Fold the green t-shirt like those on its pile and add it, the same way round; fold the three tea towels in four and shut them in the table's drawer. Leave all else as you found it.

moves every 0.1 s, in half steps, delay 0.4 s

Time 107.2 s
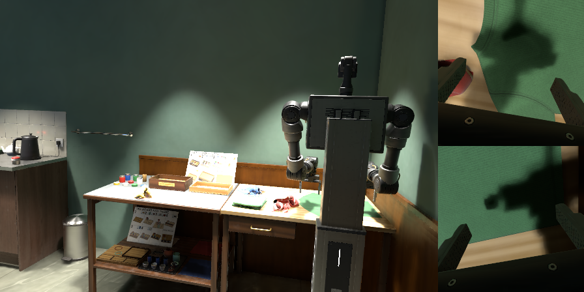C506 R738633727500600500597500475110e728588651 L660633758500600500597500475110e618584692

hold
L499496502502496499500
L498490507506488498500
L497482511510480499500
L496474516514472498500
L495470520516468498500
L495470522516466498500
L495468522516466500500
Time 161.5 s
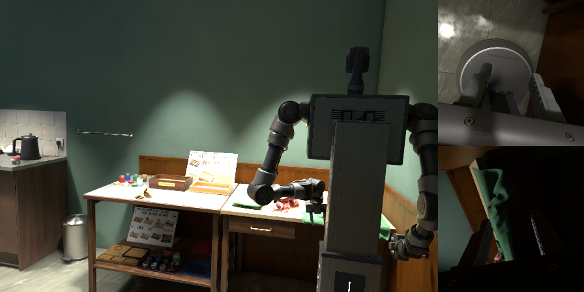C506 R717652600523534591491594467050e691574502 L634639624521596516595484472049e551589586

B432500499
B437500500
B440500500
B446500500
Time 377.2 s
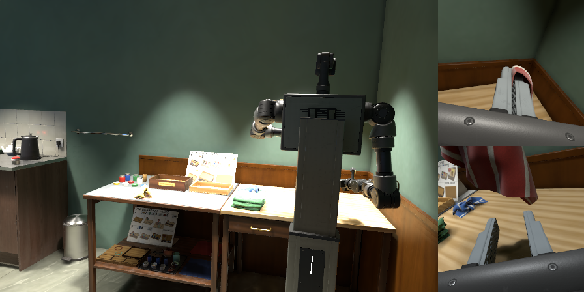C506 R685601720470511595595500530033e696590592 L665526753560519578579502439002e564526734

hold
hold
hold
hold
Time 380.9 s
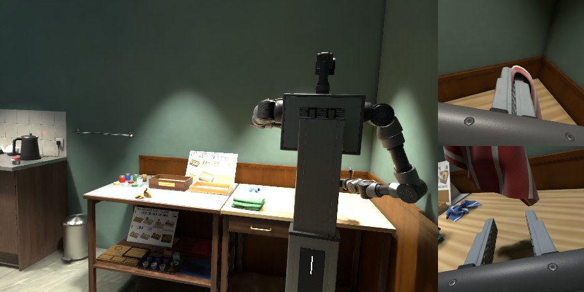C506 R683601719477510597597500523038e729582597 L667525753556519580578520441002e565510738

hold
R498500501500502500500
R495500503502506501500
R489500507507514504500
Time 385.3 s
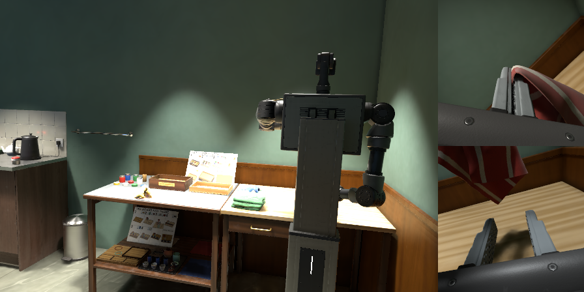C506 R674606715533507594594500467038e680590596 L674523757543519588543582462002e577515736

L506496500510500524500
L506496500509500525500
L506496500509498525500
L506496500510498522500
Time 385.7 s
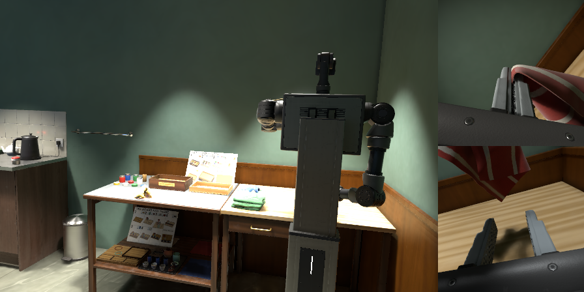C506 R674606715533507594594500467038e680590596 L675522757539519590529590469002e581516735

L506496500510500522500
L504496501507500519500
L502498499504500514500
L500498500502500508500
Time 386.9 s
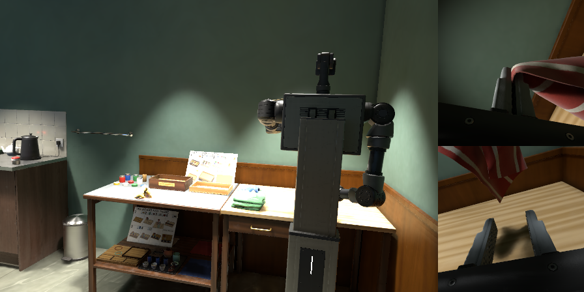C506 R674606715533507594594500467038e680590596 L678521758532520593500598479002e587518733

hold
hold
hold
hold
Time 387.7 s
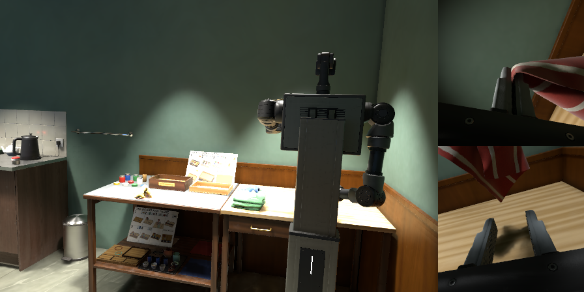C506 R674606715533507594594500467038e680590596 L678521758532520593500598479002e587518733

hold
hold
hold
hold
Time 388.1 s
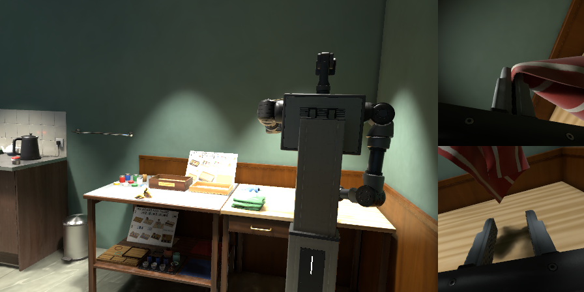C506 R674606715533507594594500467038e680590596 L678521758532520593500598479002e587518733

hold
hold
hold
hold
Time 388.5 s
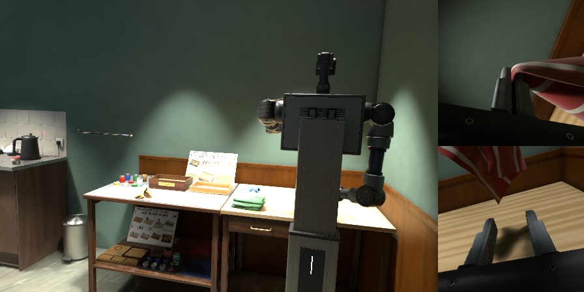C506 R674606715533507594594500467038e680590596 L678521758532520593500598479002e587518733

hold
hold
hold
hold
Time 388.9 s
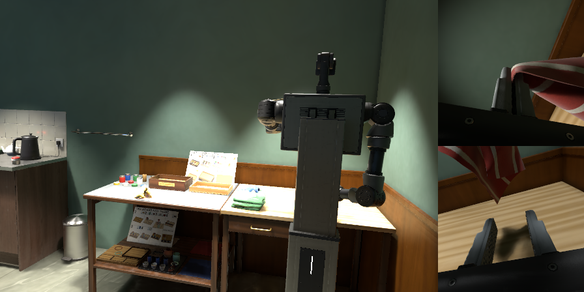C506 R674606715533507594594500467038e680590596 L678521758532520593500598479002e587518733

hold
hold
hold
hold
hold
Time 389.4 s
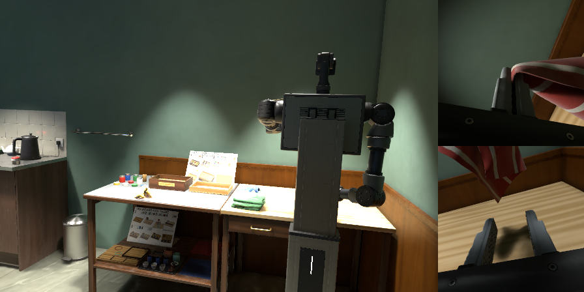C506 R674606715533507594594500467038e680590596 L678521758532520593500598479002e587518733

hold
hold
hold
hold
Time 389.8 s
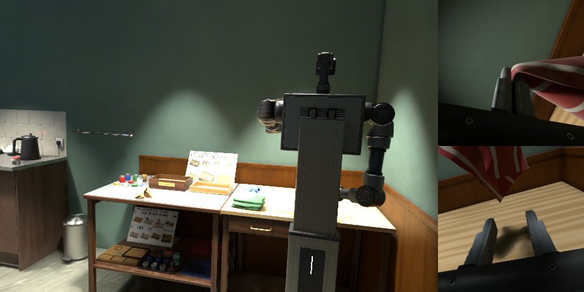C506 R674606715533507594594500467038e680590596 L678521758532520593500598479002e587518733

R499502502
R494506516499502502500e503502526
R491510536e508504556
R487512555497504503500e514504583
R492510566498506501500e514500600
R502500570500508500500e514494610
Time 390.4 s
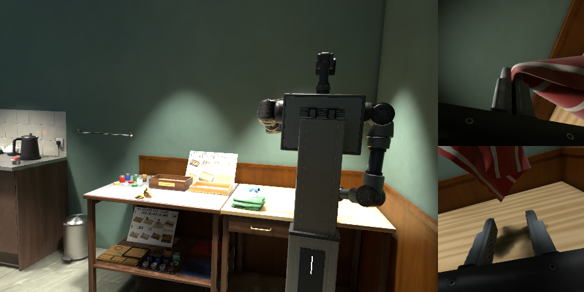C506 R674606715533507594594500467038e680590596 L678521758532520593500598479002e587518733

R513488565503510497500e515488606
R520480555505510497500e514484592
R519480541505510497500e509486568
R512486524503506497500e504492540
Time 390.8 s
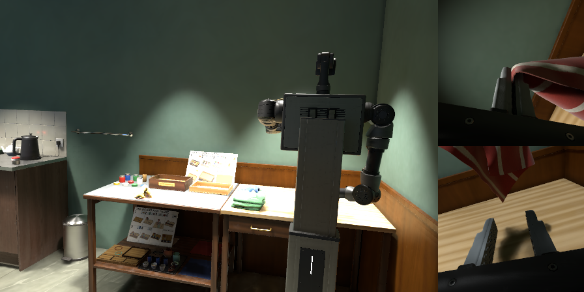C506 R672608725535509593593501464038e683591611 L678521757532520593500598479002e587518733

R504494507e502498514
hold
hold
hold
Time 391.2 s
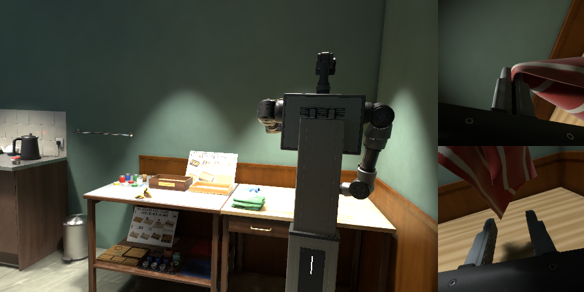C506 R676605736542504591591500458038e685588630 L678521758532520593500598479002e587518733

hold
R500500500500500500512
hold
hold
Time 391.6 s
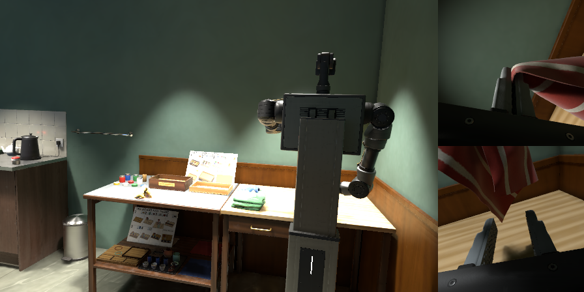C506 R676605737543504590590500457038e686588632 L678521757532520593500598479002e587518733

hold
hold
hold
hold
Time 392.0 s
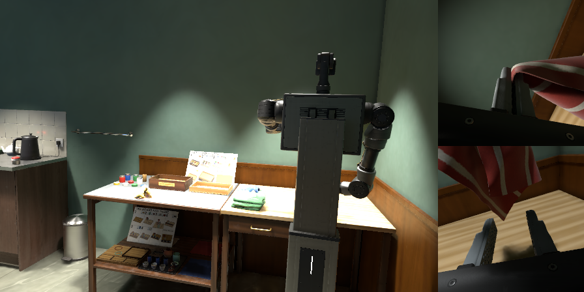C506 R676605737543504590590500457046e686588632 L678521758532520593500598479002e587518733

hold
hold
hold
hold
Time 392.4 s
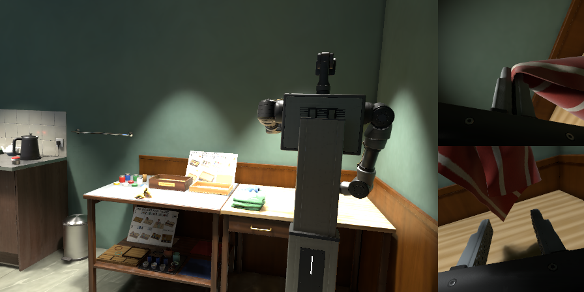C506 R676605737543504590590500457050e686588632 L678521758532520593500598479002e587518733

hold
hold
hold
hold
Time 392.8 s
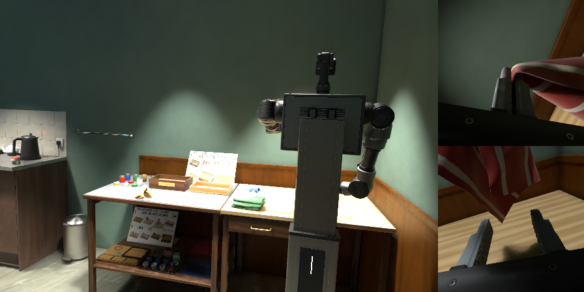C506 R676605737543504590590500457050e686588632 L678521758532520593500598479002e587518733

hold
hold
hold
hold
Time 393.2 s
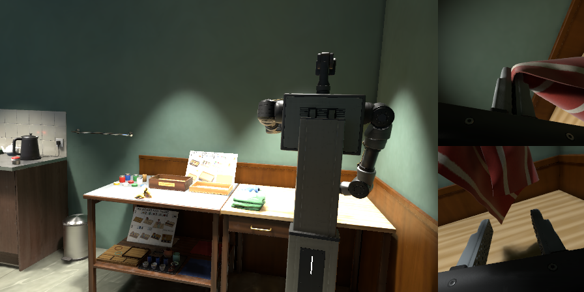C506 R676605737543504590590500457050e686588632 L678521758532520593500598479002e587518733

hold
hold
hold
hold
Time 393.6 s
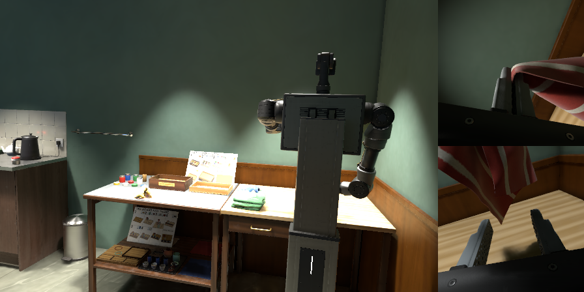C506 R676605737543504590590500457050e686588632 L678521758532520593500598479002e587518733

hold
hold
hold
hold
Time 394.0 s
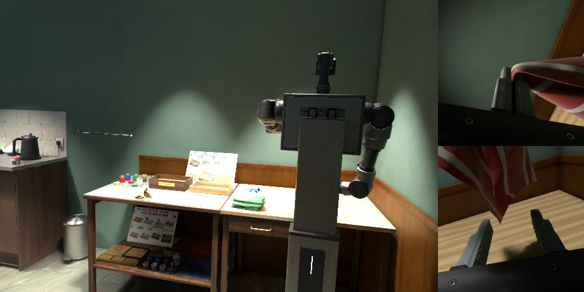C506 R676605737543504590590500457050e686588632 L678521758532520593500598479002e587518733

hold
hold
hold
hold
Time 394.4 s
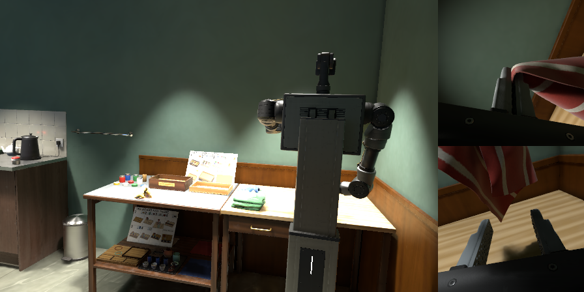C506 R676605737543504590590500457050e686588632 L678521758532520593500598479002e587518733

hold
hold
hold
hold
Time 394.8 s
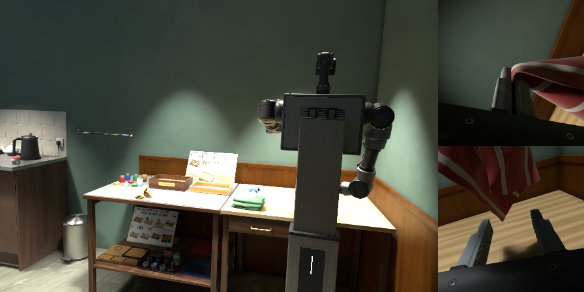C506 R676605737543504590590500457050e686588632 L678521758532520593500598479002e587518733

hold
R505498511500500500504
R512498522500500500512
R519498534
R523498540500500500518
R524494545502500501500
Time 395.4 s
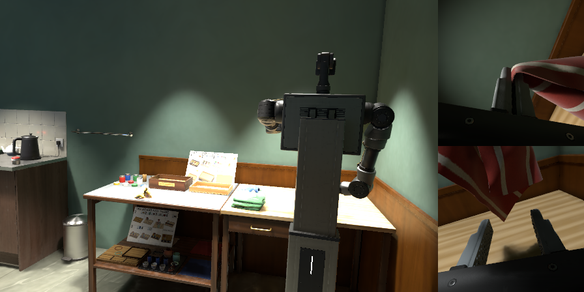C506 R676605737543504590590500457050e686588632 L678521758532520593500598479002e587518733

R522494546
R522492546
R521486542
R516474529
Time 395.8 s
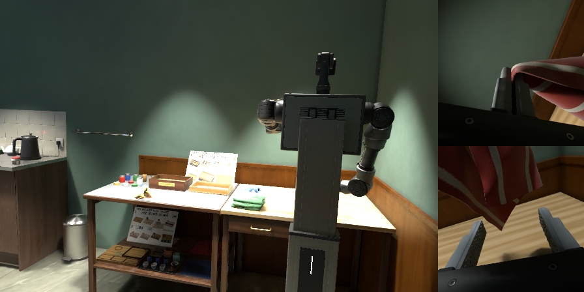C506 R680604745543503590590500457069e687587636 L678521758532520593500598479002e587518733

R508462516
R503464505
R501472502
R500486500
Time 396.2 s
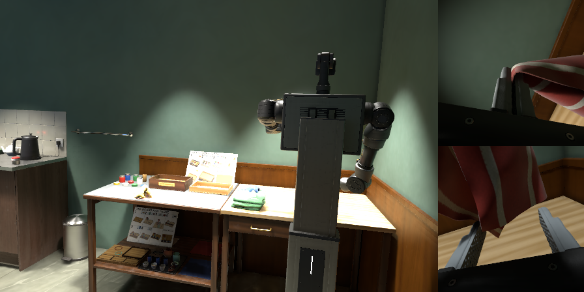C506 R685602754543503590590501457069e688584642 L678521758532520593500598479002e587518733

R500494500
hold
hold
hold
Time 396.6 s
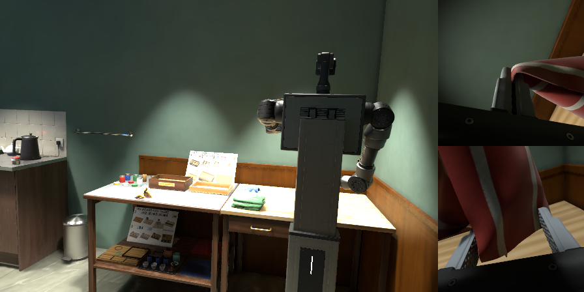C506 R685595755543503590590501457069e690584644 L678521757532520593500598479002e587518733

R499500498500500500495
hold
hold
R500498500500500500495
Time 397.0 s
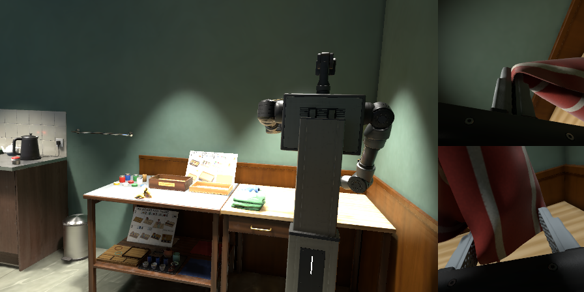C506 R686595755543503590590501457069e690584644 L678521758532520593500598479002e587518733

hold
R500500500500500500495
R500500500
R500500500500500500495
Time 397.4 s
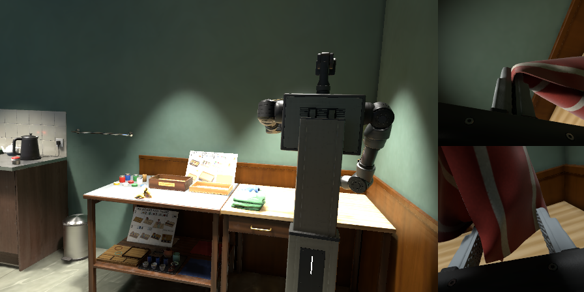C506 R685595755543503590590501457059e690584643 L678521758532520593500598479002e587518733

hold
R500500500500500500495
hold
R500500500500500500495
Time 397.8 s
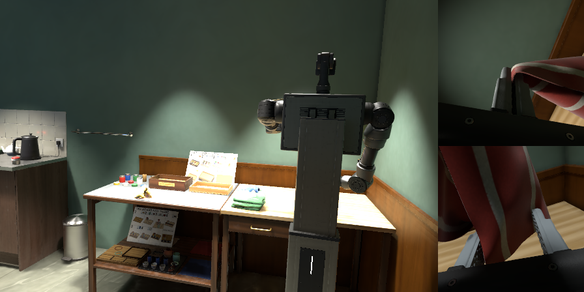C506 R686595755543503590590501457049e690584643 L678521758532520593500598479002e587518733

hold
R500498500500500500495
hold
R499500498500500500495
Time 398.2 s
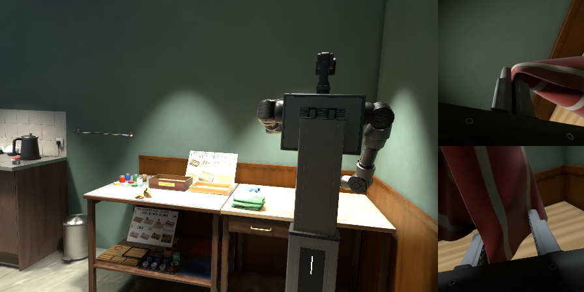C506 R686595755543503590590501457039e690584643 L678521758532520593500598479002e587518733

hold
R500500500500500500495
hold
R500500500500500500495
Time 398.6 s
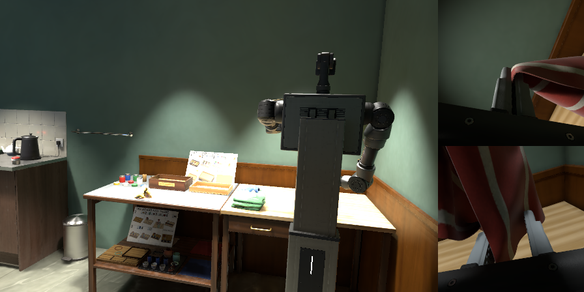C506 R686595755543503590590501457029e690584644 L678521758532520593500598479002e587518733

hold
R499500498500500500495
hold
R500498500500500500496
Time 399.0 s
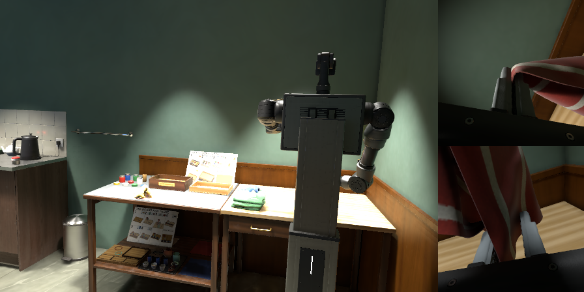C506 R686595755543503590590501457019e690584644 L678521758532520593500598479002e587518733

hold
R500500500500500500497
hold
R500500500500500500497
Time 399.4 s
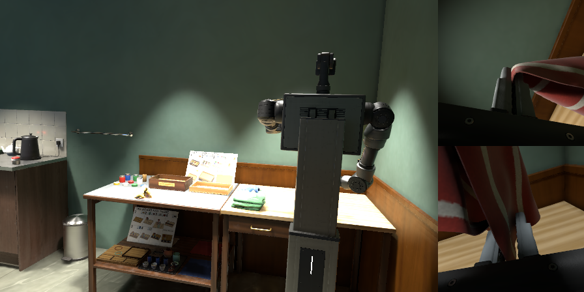C506 R685595755543503590590501457010e690584643 L678521758532520593500598479002e587518733

hold
hold
hold
hold
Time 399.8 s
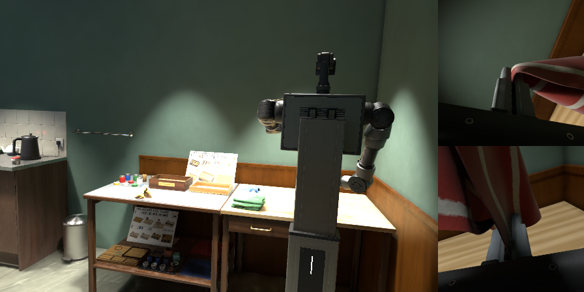C506 R686595755543503590590501457002e690584643 L678521758532520593500598479002e587518733

R500500500500500500505
hold
hold
hold
